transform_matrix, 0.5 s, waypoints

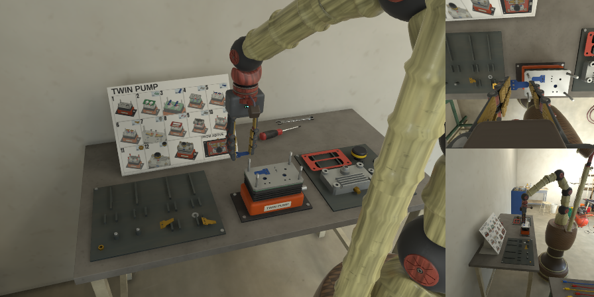R 506 241 1003, 0 1 -100, 12 -99 -1, 44. Base. Camera -275 417 1582, 80 -12 -59, -15 -99 0
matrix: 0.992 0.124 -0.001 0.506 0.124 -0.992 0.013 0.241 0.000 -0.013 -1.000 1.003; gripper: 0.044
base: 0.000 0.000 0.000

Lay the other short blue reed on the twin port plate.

matrix: 0.993 0.115 -0.004 0.510 0.115 -0.993 0.003 0.130 -0.004 -0.004 -1.000 0.998; gripper: 0.039
